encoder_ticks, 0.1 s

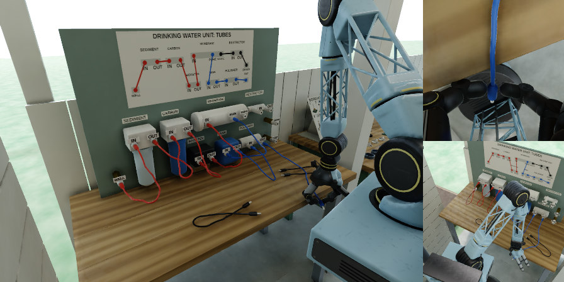R joints 30 41 -10 143 -44 -10 130, 355 -244 -14, 4 -3 -100, -55 -83 1, 18, tips 0 -22 158, 30 125 157, 0 20 160, -30 125 157. Torso joints 535. Base. Camera 8 627 636, 71 -58 -39, -64 -76 -3
2386,2517,1930,3679,1544,1939,3530,18,0,-22,158,30,125,157,0,20,160,-30,125,157,535,0,0,2048

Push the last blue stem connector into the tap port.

2386,2517,1930,3679,1544,1939,3530,11,0,-19,158,30,124,156,0,15,160,-30,126,157,535,0,0,2048
